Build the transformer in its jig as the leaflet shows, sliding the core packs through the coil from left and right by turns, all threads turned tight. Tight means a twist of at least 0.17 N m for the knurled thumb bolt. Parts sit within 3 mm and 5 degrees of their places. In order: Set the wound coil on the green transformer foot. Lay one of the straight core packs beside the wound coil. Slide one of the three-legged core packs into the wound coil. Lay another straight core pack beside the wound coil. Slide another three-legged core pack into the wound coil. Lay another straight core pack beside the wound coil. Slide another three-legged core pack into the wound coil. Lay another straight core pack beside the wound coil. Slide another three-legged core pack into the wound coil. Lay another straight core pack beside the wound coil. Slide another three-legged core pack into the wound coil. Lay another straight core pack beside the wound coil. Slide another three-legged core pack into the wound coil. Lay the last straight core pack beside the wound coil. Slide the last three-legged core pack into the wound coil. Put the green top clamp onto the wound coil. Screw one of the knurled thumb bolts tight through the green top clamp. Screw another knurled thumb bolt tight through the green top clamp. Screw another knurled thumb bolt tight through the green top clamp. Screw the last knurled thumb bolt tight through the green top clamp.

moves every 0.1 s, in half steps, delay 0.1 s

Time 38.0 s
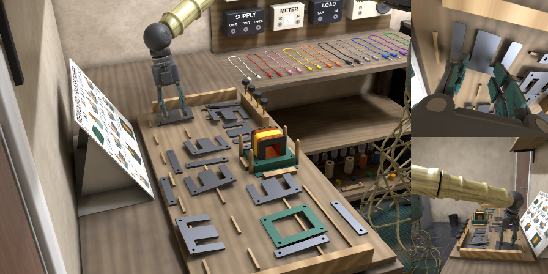C530 R465664583514598485598489519047e535571675

R501516499
hold
hold
R503500500500500500482
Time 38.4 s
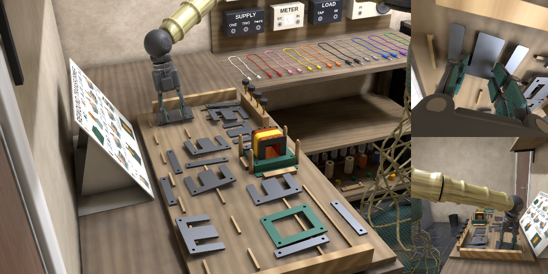C530 R465668583514598485598489519047e535573674

hold
hold
hold
hold
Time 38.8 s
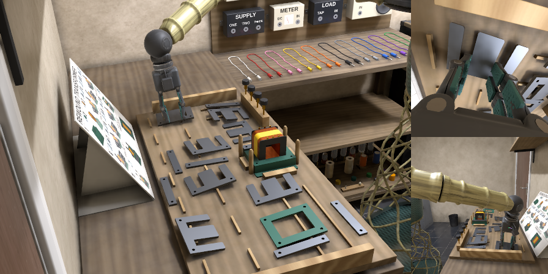C530 R465668583514598485598489519039e535573675

hold
R511486488
R522472474
R539460452500498503500
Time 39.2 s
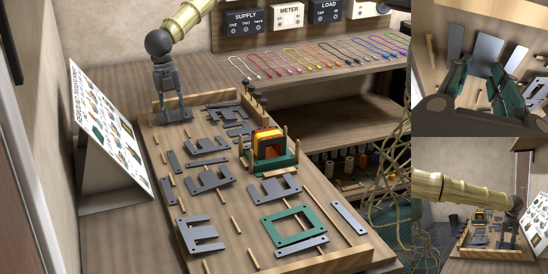C530 R466668582514598485598489519039e535573675

R557456433
R565460424503498503500
R566464420503498503500
R568468418501498501500
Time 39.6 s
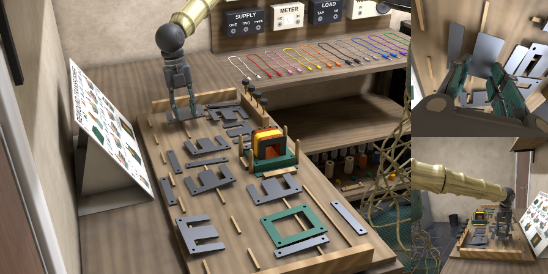C530 R478659567512598487598491520039e534566670

R569468419500498503500e490484466
R568468421500498503500e490482464
R569470419500496500500
R568470418501496501500
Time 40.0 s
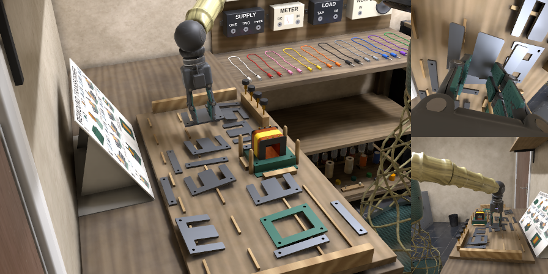C530 R491653552510599487597493521039e533562664

R568470418
R569468419500498503500
R568468421500498503500e494478445
R568470421500498503500
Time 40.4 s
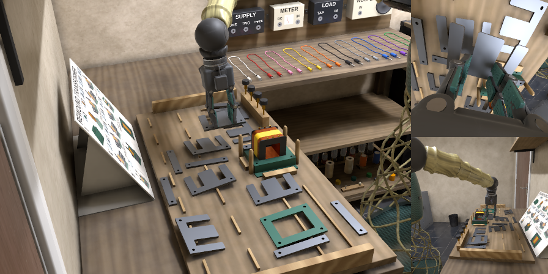C530 R506647534509599488597494523039e531555652

R568470421501498501500
R568468421501498501500
R569468419500498503500
R568470421500496503500
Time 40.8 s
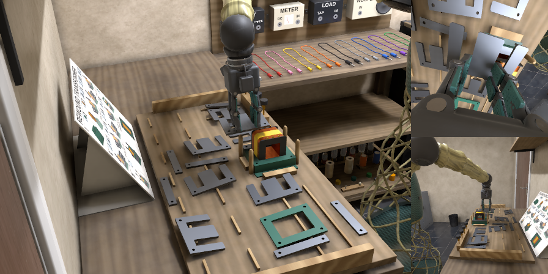C530 R520641517507599489597495525039e530550637

R568476421e504480425
R568492421500498503500e504490419
R564514425500498503500
R549550441500498503500
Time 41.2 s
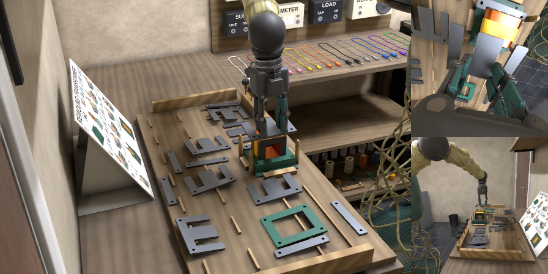C530 R537637497505599490596498527039e531545616

R531580463500498503500e500518438
R514590485e502512450
R503582497e504504463
R499558501500498503500e505500472
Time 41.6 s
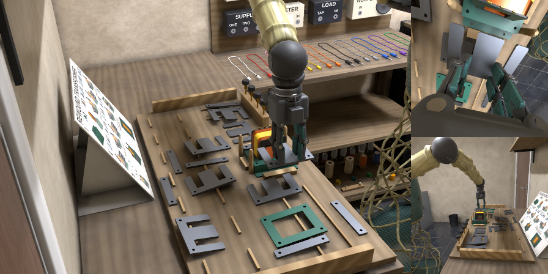C530 R543652490504599490596499528039e532547606

R499536501e504500481
R499516501500500500500e502498491
Re501498499
hold
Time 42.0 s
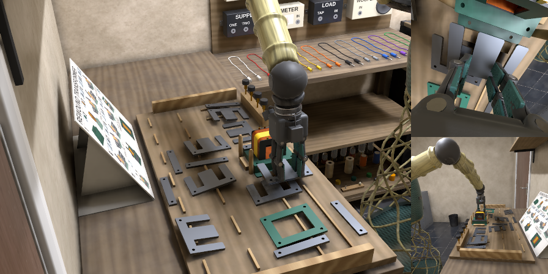C530 R543662490504599490596499529039e532548601

hold
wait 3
R501496501
hold
hold
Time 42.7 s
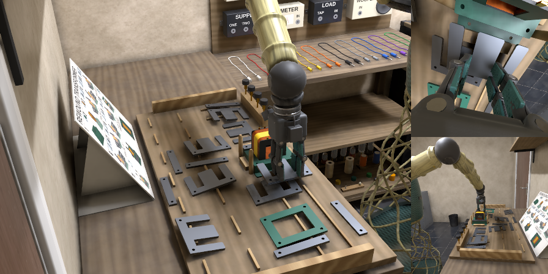C530 R543662490504599490596499528039e532548602

hold
R499500510
R496500519
R494500521
R494500521501500501500
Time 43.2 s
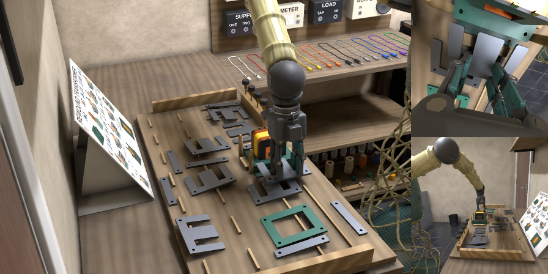C530 R542662492504599490596499528039e532547604

R495502520
R496500519
R496498519
R494496519
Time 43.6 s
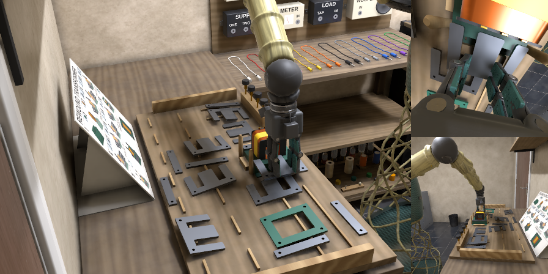C530 R541663497503599490596500528039e532547608

R492498523
R494498527
R494498527
R494498521
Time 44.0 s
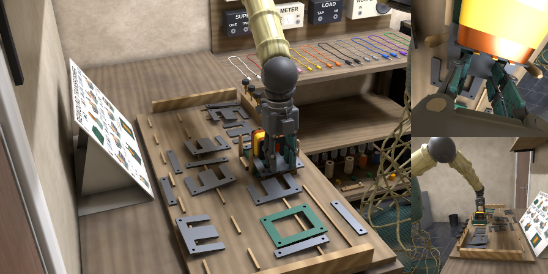C530 R539663502503599490596500528039e531546612

R498498511
hold
hold
R500500500500500500510
